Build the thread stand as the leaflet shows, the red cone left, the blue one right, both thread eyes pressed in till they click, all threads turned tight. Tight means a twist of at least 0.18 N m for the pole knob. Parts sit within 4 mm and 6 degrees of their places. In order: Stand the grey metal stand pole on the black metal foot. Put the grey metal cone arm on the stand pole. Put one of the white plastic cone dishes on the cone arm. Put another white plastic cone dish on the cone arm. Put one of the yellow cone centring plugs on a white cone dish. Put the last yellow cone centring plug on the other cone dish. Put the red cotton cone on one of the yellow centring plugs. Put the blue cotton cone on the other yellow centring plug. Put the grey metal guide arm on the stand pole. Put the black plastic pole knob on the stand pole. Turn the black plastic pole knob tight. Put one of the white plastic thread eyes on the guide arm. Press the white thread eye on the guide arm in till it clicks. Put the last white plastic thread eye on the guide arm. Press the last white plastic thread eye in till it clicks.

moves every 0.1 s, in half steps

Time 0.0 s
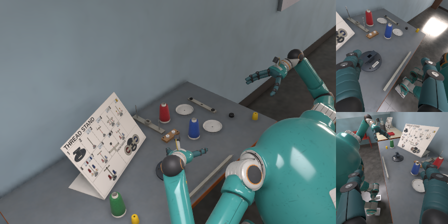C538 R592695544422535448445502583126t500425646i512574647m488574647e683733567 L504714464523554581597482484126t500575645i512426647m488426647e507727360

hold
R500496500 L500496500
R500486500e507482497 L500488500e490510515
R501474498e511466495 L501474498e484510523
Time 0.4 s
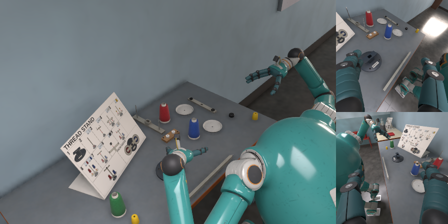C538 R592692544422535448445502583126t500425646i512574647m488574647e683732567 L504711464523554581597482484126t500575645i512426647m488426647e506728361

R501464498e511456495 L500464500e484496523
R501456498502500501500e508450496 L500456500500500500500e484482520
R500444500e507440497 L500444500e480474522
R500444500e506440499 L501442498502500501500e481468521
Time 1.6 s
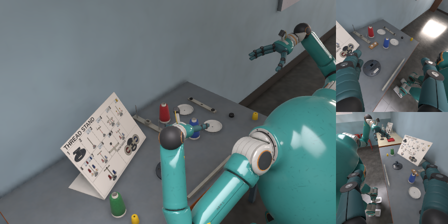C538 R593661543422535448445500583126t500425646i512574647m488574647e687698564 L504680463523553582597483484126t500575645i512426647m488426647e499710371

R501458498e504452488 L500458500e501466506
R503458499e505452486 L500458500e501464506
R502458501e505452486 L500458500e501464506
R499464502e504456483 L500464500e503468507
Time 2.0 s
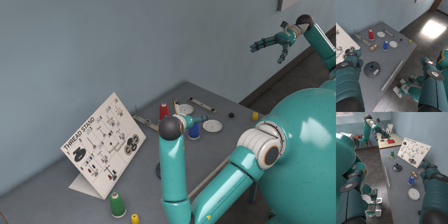C538 R593652543422535448445500583126t500425646i512574647m488574647e688688561 L504671463523553582597483484126t500575645i512426647m488426647e498702373

R498476503e505462479 L499474502e509472504
R497490505499502497500e504474481 L496488502498498499500e510482502
R497502505497502498500e501490491 L496502502497498498500e505494503
R498508503497500498500 Le499502504
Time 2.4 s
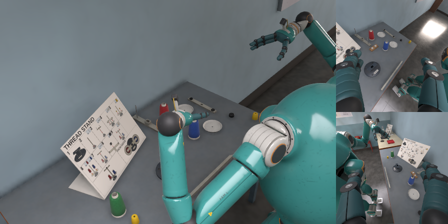C538 R592651544422535448445502584126t500425646i512574647m488574647e688682557 L504670464523554581597481484126t500575645i512426647m488426647e500698374

hold
R501492498
hold
R501494503 L501496503t500496500i500504500m500504500
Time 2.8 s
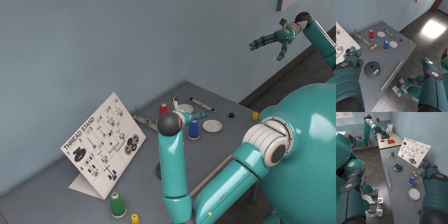C538 R592651544422535448445502583126t500425646i512574647m488574647e688683558 L504669464523554581597482485126t500575645i512426647m488426647e500699374

R501486516501508498500 L500490522499500502500t500488500i500512500m500512500
R501480530503516495500 L496484544496502502500t500488500i500512500m500512500
R502480550506532492500 L494486571485508504500t500490500i500511500m500511500
R500484563506546487500 L494492593475514507500t500493500i500511500m500511500
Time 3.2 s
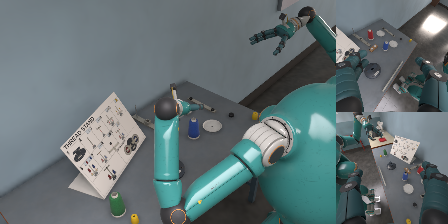C538 R592647553416540463460502592126t500425646i512574647m488574647e691677558 L503667475525561575597482482105t500562646i512440647m488440647e492689378

R502490564507548486500 L498502591475514512500t500494500i500511500m500511500
R501496559506542487500 L502510582478512511500t500494500i500511500m500511500
R500500556504542488500 L509518572478512511500t500494500i500511500m500511500e463424567
R499502565503548485500 L523536565475512512500t500493500i500511500m500511500e468458588
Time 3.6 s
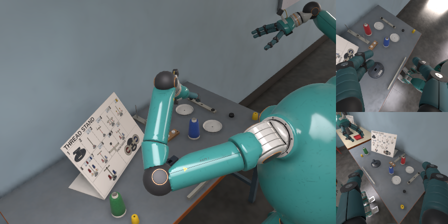C538 R592647567414550493493501600126t500425646i512574647m488574647e698665556 L504671492526576559596486475084t500554646i512453647m488453647e481667391

R499506572501554484500 L542556556473514515500t500492500i500511500m500511500e474484597
R498512574500556483500 L557570527473518515500t500491500i500512500m500512500
R498516574498556482500 L563576500471518517500t500491500i500512500m500512500
R497522571495556482500 L561578482471518517500t500491500i500512500m500512500
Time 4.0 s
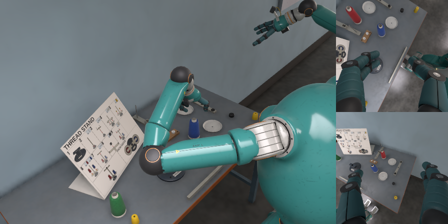C538 R591651583426562526534500594126t500425646i512574647m488574647e700651555 L516687496523590538593491465061t500544646i512467647m488467647e477666409

R495532567494556484500 L559578475471518517500t500492500i500505500m500505500
R493544559491554484500 L555582473471520517500t500489500i500505500m500505500
R495548545492546487500 L551584472473520518500t500488500
R498546528496528492500 L545588473472520519500t500496499i500505499m500505499
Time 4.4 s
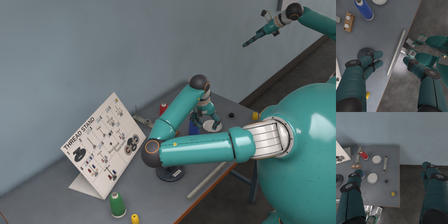C538 R590660596446570546565500576126t500425646i512574647m488574647e690650560 L527705489514598516588495453042t500532646i512473647m488473647e477670420

R499536512499512497500 L541592475474520521500t500498500i500501500m500501500
R501520503 L536594479474520521500t500497500e513528565
R500506500500502500500 L531598483474520521500t500496500i500499500m500499500e512512567
L524600487475520522500e517506570
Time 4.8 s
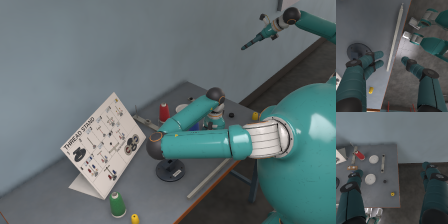C538 R591664597448571548567500574126t500425646i512574647m488574647e689652561 L534723485501600497582498442039t500530646i512474647m488474647e480677435

L520600489478520521500e523514569
L513598492482516519500e525516559
L509592494485512514500e524528543
L505570496492508509500
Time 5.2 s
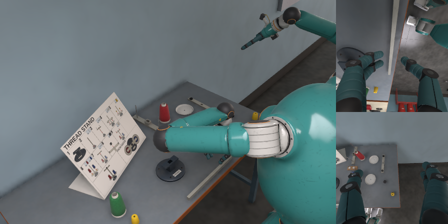C538 R591664597448571548567500574126t500425646i512574647m488574647e689652561 L537746483485597483573500432038t500529646i512473647m488473647e485681447

L503548495495504504500
L501522498
hold
hold
hold
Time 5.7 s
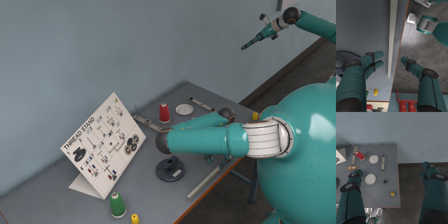C538 R590664597448571548567500574126t500425646i512574647m488574647e689652561 L537751482483597482573500431038t500529646i512473647m488473647e486684449

hold
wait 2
L493518495500502500500
L487536494500504500500
L488552492500504500500
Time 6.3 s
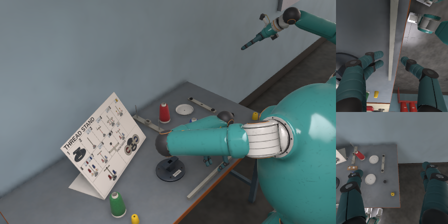C538 R590664596448571548567500574126t500425646i512574647m488574647e689652561 L535756482483597482572500430038t500529646i512473647m488473647e486686447

L492560494
L495550497
L498534499
L500522500
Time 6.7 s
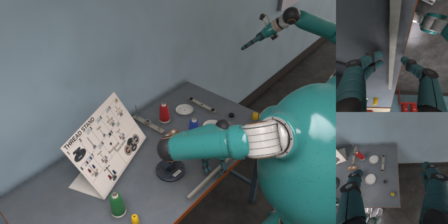C538 R590664596448571548567500574126t500425646i512574647m488574647e689652561 L535765481483597482571500430038t500529646i512473647m488473647e487690445

L501516498
L500514500
L501516498500502500500
hold
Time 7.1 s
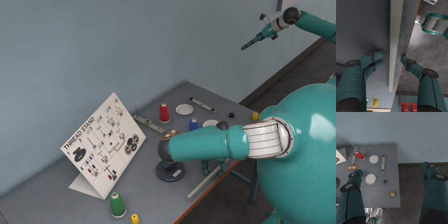C538 R591664596448571548567500574126t500425646i512574647m488574647e689652561 L534767481482597484571501430037t500528645i512474645m488473647e488691445

Li500498502
Li500498503
Li500497503
hold
Li500497503
Li500496504
hold
Lt500496500i500500503m500504500
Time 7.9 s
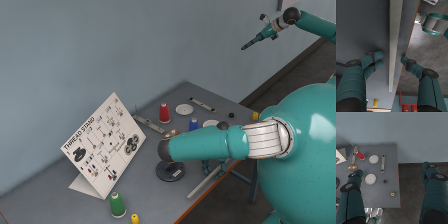C538 R591664596448571548567500574126t500425646i512574647m488574647e689652561 L534767481482597484571502430037t500528646i512475646m488473647e488691445

L501508498t500494499i500502501m500505499
L502502497t500484495i500509498m500512497
L502502497t500475490i500519495m500519494
L501502498t500474487i500523492m500521492
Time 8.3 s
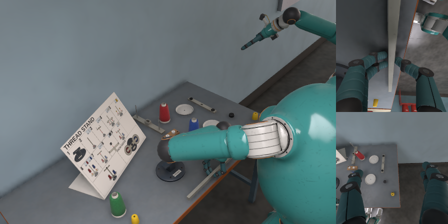C538 R590664597448571548567500574126t500425646i512574647m488574647e689652561 L535767481483597484571501429013t500514642i512482644m488484644e488691445

Lt500481491i500518494m500517494
Lt500487495i500511497m500514496
Lt500490497i500509498m500511497
hold
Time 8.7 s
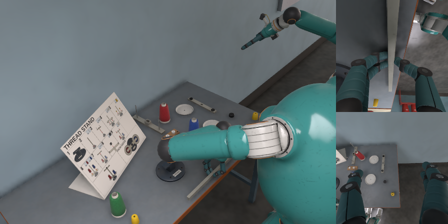C538 R591664596448571548567500574126t500425646i512574647m488574647e689652561 L535767481483597483571500429009t500511642i512486644m488486645e488691445

L500500500t500488495i500511497m500512496
hold
Lt500486494m500513495
hold
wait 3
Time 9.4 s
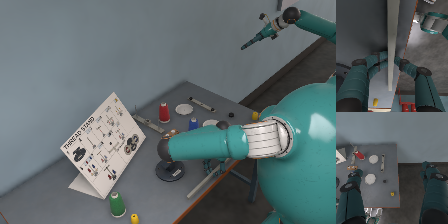C538 R591664596448571548567500574126t500425646i512574647m488574647e689652561 L535766481483597483571500429009t500512643i512486645m488486645e488691445

L500488500
L500470500
L502452501t500484493i500513495m500515495
L503440499t500486493i500512495m500514495
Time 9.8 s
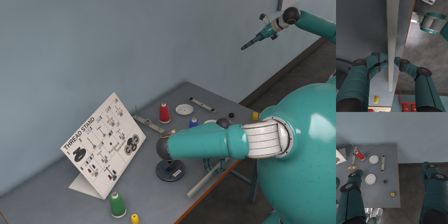C538 R590664596448571548567500574126t500425646i512574647m488574647e689652561 L535761481483597483571500429009t500511643i512486645m488486645e487688445

L505424496t500483491i500514494m500516493
L507410493500498500500t500481490i500517493m500518492
L510406492t500478488i500519492m500521490
L508406491e487428515
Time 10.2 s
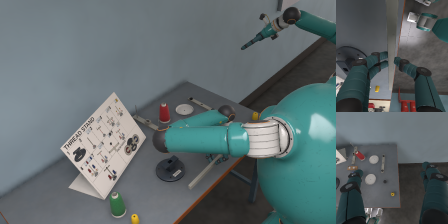C538 R590664596448571548567500574126t500425646i512574647m488574647e689652561 L536743480483597484571501430008t500511643i512486645m488486646e484679447

L510410490498500499500e489422516
L508416491t500478488e493424514
L507436493498500499500e496434512
L505456496e497452508
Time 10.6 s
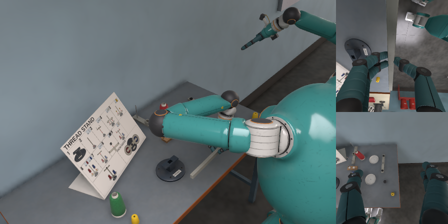C538 R590664597448571548567500574126t500425646i512574647m488574647e689652561 L537725478483597483571500429008t500511643i512486645m488486646e482663450

L504478498
hold
hold
hold
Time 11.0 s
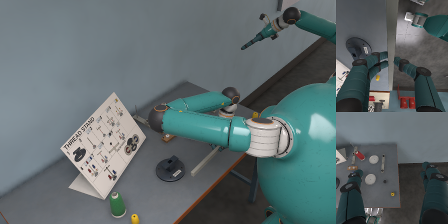C538 R590664596448571548567500574126t500425646i512574647m488574647e689652561 L538723477483597483571500430008t500511643i512486645m488486646e482660450

hold
B507498504
B519494510
R498504506 B532489516
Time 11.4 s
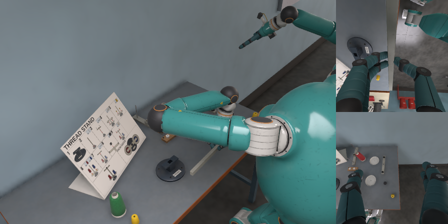C538 R586663600447570547566500575126t500425646i512574647m488574647e687652565 L536723480483597483572501431008t500511643i512486645m488486646e481660452

B543485522
B552482526
B557481529
B558481530
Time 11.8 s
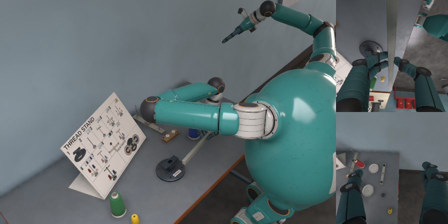C538 R567664621443571542560500580126t500425646i512574647m488574647e671652592 L526723498485597481578500437008t500511643i512486645m488486646e474660464

B556482530
B551484527
B544486523
B533489517
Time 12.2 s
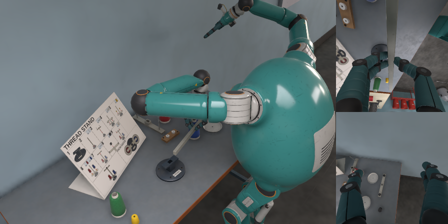C538 R545664639440571538553500585126t500425646i512574647m488574647e651652619 L514723512486597480582500443008t500511643i512486645m488486646e465660475

B520493510
hold
hold
hold
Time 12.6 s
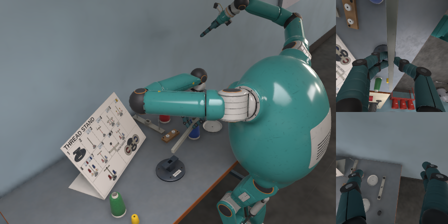C538 R543664641440571537552500585126t500425646i512574647m488574647e646652625 L513723514486597480583500444008t500511643i512486645m488486646e463660477

hold
L498500503
hold
hold
